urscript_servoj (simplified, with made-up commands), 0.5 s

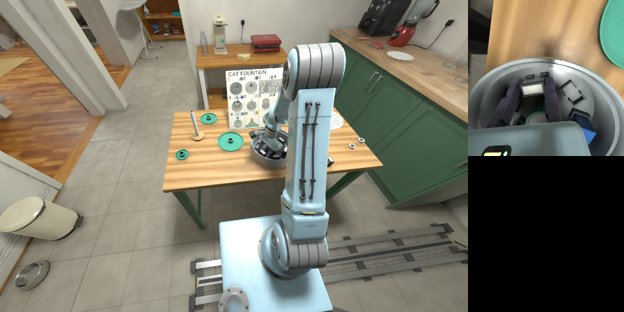R joints 3 34 -9 114 12 62 10, 473 -9 908, -22 36 -91, 86 51 -1, 43. Torso joints 511. Base. Camera 14 175 1490, 60 -7 -80, -12 -99 0
servoj([0.0578, 0.5976, -0.1492, 1.9945, 0.2147, 1.0882, 0.1697])
rq_move(103)
set_torso([0.511])
set_base([0.000, 0.000, 0.0000])

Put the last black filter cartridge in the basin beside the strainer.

servoj([0.0534, 0.5264, -0.1623, 1.9686, 0.1441, 1.1917, 0.1879])
